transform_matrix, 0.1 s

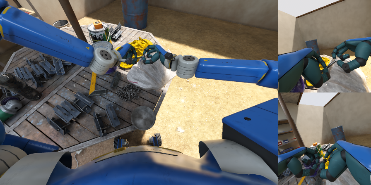R 544 -51 300, 22 87 -44, 97 -16 16, 11, tips 18 28 106, 17 65 108, 7 43 74. L 555 -21 278, 23 -58 -78, -95 5 -32, 0, tips 18 -38 107, 19 -53 109, 7 -45 62. Camera 122 -6 636, 53 -4 -85, -7 -100 0
right matrix: -0.066 0.974 0.215 0.544 0.459 -0.162 0.873 -0.051 0.886 0.156 -0.437 0.300; gripper: 0.011; thumb: 0.018 0.028 0.106; index: 0.017 0.065 0.108; middle: 0.007 0.043 0.074
left matrix: -0.226 -0.946 0.232 0.555 -0.815 0.053 -0.577 -0.021 0.533 -0.319 -0.783 0.278; gripper: 0.000; thumb: 0.018 -0.038 0.107; index: 0.019 -0.053 0.109; middle: 0.007 -0.045 0.062

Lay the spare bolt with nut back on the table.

right matrix: -0.520 0.828 0.211 0.546 0.475 0.075 0.877 -0.051 0.710 0.556 -0.432 0.302; gripper: 0.010; thumb: 0.018 0.029 0.106
left thumb: 0.020 -0.046 0.102; index: 0.021 -0.044 0.103
